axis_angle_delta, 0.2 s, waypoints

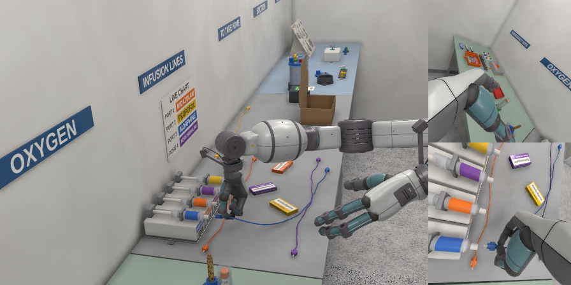R 948 -157 76, 24 60 -76, -45 -63 -64, 0, tips 24 46 133, 28 66 136, 9 55 84. L 638 268 380, 75 -49 -44, -46 -87 18, 119, tips 21 13 152, 30 -130 154, 6 -130 154. Base. Camera 734 1191 907, 16 -91 -38, -99 -14 -7

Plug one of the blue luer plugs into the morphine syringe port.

right position: 0.1 -0.1 0.2; rotation: -0.45 -0.88 -0.15 0.6; thumb: 0.1 0.4 -0.2; index: 0.1 -0.4 -0.2; middle: 0.0 0.0 0.0
left position: 0.0 0.0 0.0; rotation: 0.24 -0.14 -0.96 0.1
base: 0.0 0.0 0.0
